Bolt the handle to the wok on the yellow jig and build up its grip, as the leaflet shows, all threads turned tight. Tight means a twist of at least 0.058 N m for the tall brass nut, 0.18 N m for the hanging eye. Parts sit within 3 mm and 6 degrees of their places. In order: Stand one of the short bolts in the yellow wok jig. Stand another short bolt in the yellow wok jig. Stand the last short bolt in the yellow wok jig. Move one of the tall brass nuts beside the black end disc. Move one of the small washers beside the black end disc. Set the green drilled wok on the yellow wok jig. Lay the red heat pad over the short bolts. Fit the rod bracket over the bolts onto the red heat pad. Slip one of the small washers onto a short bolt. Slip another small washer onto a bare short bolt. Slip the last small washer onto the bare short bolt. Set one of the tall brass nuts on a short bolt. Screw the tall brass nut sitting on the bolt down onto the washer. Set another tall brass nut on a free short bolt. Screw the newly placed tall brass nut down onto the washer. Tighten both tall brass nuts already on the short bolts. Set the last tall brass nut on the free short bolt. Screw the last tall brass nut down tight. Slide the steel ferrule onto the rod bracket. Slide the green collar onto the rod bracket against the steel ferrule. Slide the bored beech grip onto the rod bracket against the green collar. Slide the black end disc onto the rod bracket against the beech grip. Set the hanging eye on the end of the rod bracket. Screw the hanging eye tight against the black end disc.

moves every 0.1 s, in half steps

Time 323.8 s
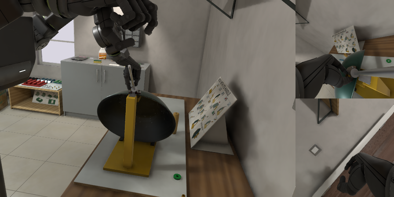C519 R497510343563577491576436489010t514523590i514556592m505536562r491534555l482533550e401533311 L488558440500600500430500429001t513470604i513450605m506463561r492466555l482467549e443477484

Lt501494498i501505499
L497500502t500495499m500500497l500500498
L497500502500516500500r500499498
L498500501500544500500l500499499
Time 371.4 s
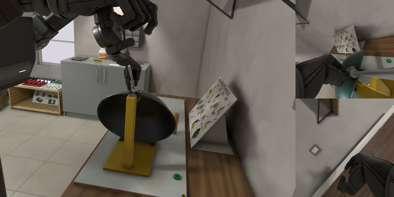C519 R497510343563577491576436489010t514523590i514556592m505536562r491534555l482533550e401533311 L488558440500600501430500429001t513470605i513451606m505463562r491466555l482467550e444478484

Lt501488495i502513494m500500497r500500498l501500498
L499500503i502512496
L499502503t501488496m500500497r500500498l501500498
L498502504500516500500t501492498i501505498r500500498l500500498
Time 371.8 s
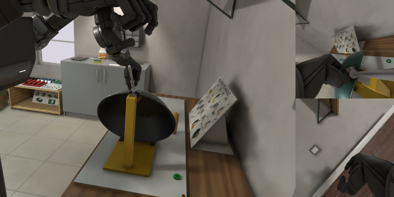C519 R497510342563577491576436489010t514523590i514556592m505536562r491534555l482533550e401533311 L488558440500600501430500429000t512468604i514455605m505463559r491466553l483467548e444478484

L498502504500546500500t501491498i501506498m500500497r500500498
L498500504498572501500t501490497i501507497r500500498l500500498e491494554
L496500505498586501500t501489496i501509496m500500497r500500498
L496500505498592501500r500500498l500499498e500520591
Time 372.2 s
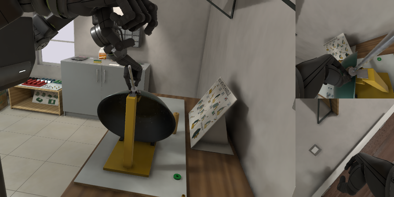C519 R497510342563577491576436489010t514523590i514556592m505536562r491534555l482533550e401533311 L488558439500600500410500455000t513467604i514456604m505463556r492466550l482467546e442477491

L496500505500592500500i501508497m500500498r500499498e509544607
L499500506499592498500m500500498r500499498l500499498e511558610
L499500506499592498500m500499498e506566607
L498500508499578498500r500499499l500499499e503560587
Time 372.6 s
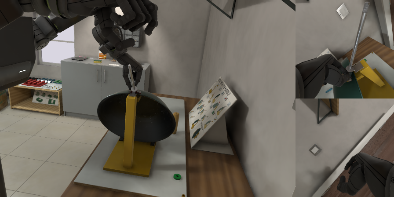C519 R497510342563577491576436489010t514523590i514556592m505536562r491534555l482533550e401533311 L488558439500600501400500501000t515464603i514458603m505463554r492465548l482466544e444484509

L498500508499548498500r500499499
hold
Lr500499499
L499500506500502500500i501507497
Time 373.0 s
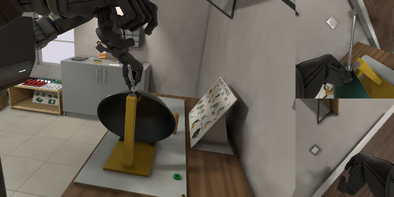C519 R497510342563577491576436489010t514523590i514556592m505536562r491534555l482533550e401533311 L488558439500600500404500528000t517463602i514458604m505462553r492464547l482465543e444489515

hold
hold
L498500504
hold
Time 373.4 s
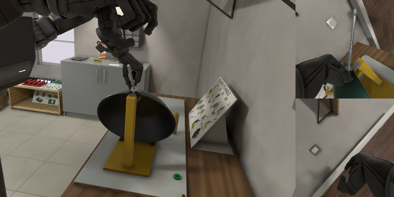C519 R497510342563577491576436489010t514523590i514556592m505536562r491534555l482533550e401533311 L488558439500600500404500528000t517462602i514458604m505462553r492464547l482465543e444489515

hold
hold
L499500506500498500500
Lt496498499i501504498m500500501r500500501l500500501
L499500506500496500500t496505501i500497500m500502503r500500503
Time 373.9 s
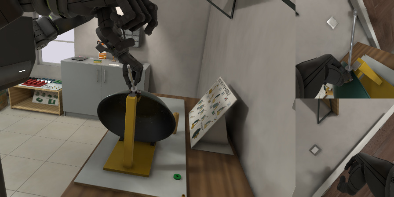C519 R497510342563577491576436489010t514523590i514556592m505536562r491534555l482533550e401533311 L488558439500600500404500528000t517462602i514457604m505462553r492464547l482465543e444489515

L499498506500488500500t496511502i499491502m500502506r500501505l501503505
L499498506500456500500t495513502i498489502m500501505r500502507l501502505
L499500506500420500500t494513502i498489502m500500504e516478434
L498500504500394500500t494509501i499495501l500500502e517466402
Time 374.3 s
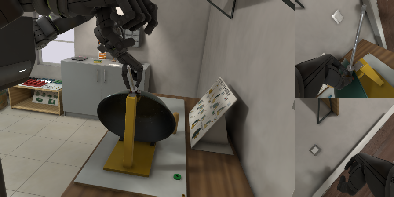C519 R497510343563577491576436489010t514523590i514556592m505536562r491534555l482533550e401533311 L488558440500600500400500507005t514474604i513447606m505464559r492466554l482467548e445488511

L497498499500384500500t498503500i500499500m500500502l500500502e502446374
L497498499502382499500t500499500m500500502r500500501e487434355
L497496499502386499500t501497500e486450363
L497496502502418499500m500500502
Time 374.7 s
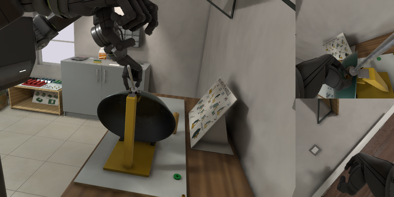C519 R497510342563577491576436488010t514523590i514556592m505536562r491534555l482533550e401533311 L488558440499600500418499443008t512476604i513446606m505464561r492466556l482467550e444478490

L497496502t501498500
hold
hold
hold
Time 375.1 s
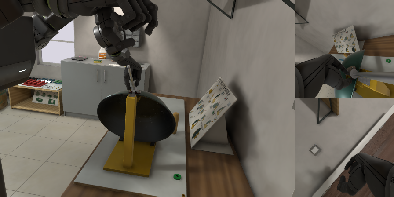C519 R497510343563577491576436489010t514523590i514556592m505536562r491534555l482533550e401533311 L488558440499600500430500429006t513474604i513446606m506464563r492466556l482467550e444477484

hold
hold
hold
Lt500496500i500504500
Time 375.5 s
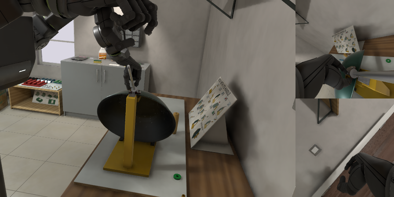C519 R497510342563577491576436489010t514523590i514556592m505536562r491534555l482533550e401533311 L488558440500600500430500429006t513474604i513446606m506464563r492466556l482467550e444477484

L498500504
Li500504500
Lt500496500i501505500
Lt500501500i500503500
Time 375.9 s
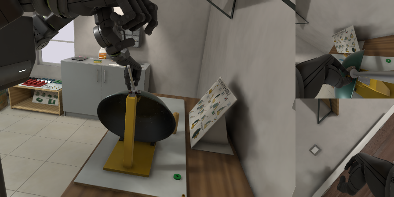C519 R497510343563577491576436489010t514523590i514556592m505536562r491534555l482533550e401533311 L488558440500600500430500429001t513471604i513450606m506464563r492466556l482467550e444477484

Lt500496499i501505498m500500499r500500499l500500499
Lt501494498i501506497m500500497r500500497l501500498
Lt501491498i501507498
L498500504i501505499m500500497l501500498
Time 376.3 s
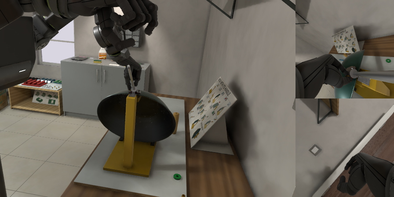C519 R497510343563577491576436489010t514523590i514556592m505536562r491534555l482533550e401533311 L488558440500600500430500429000t513470604i514453605m506464560r492466553l482467548e444477484

Li501506499m500500497r500500498l500500498
L498502504500516500500t500494498r500500498l500500498
L499502503500544500500m500500497r500500498
L498502504500570500500e491496552
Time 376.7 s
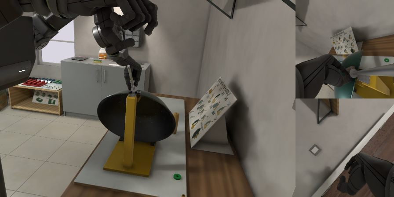C519 R497510342563577491576436489010t514523590i514556592m505536562r491534555l482533550e401533311 L488558440500600500424500435000t513468604i514453606m506464557r492466551l482467546e444477486

L498500504499586498500t501493497i501507497m500500498r500500498l500499498
L496500505499592498500t500492497i501508496m500500498r500500498e499520589
L497500502500594500500t500491497i501509496r500500498e509544607
L498500504500592500500t499491497i501509496m500499498r500499498l500499499e510558609
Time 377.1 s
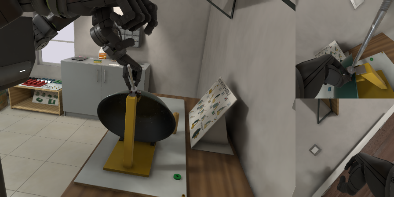C519 R497510342563577491576436489010t514523590i514556592m505536562r491534555l482533550e401533311 L488558439500600500403500474000t514466603i514457604m506464555r492466549l482466545e443479500

L499500506498592501500l500499499e506566607
L498498508499576498500t499494498i501506498l500499499e503560587
L498498508499548498500m500499499r499499499l500499499
hold
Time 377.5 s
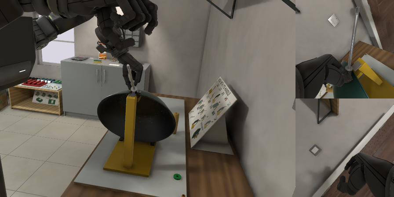C519 R497510343563577491576436489010t514523590i514556592m505536562r491534555l482533550e401533311 L488558439500600500403500526000t517464603i514458604m506462553r492465548l482465543e444488514

Lt497494498
Li502508497r500499499
hold
Li501508497
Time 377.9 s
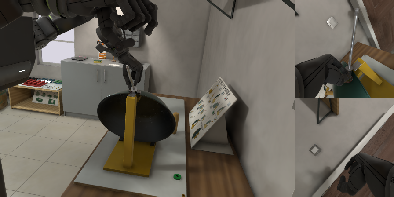C519 R497510342563577491576436489010t514523590i514556592m505536562r491534555l482533550e401533311 L488558439500600500404500528000t518463603i515458604m506462553r491464547l482465543e444489516

Lt496498499i500504498m500501502r500500501l500500501
L498500504500496500500t495505501i499497500m500502506r500501503l500501502
L499500506500494500500t495510502i499491501m500501506r500503506l501502506
L499498506500488500500t495511502i498490501m500501507r500502507l500502504
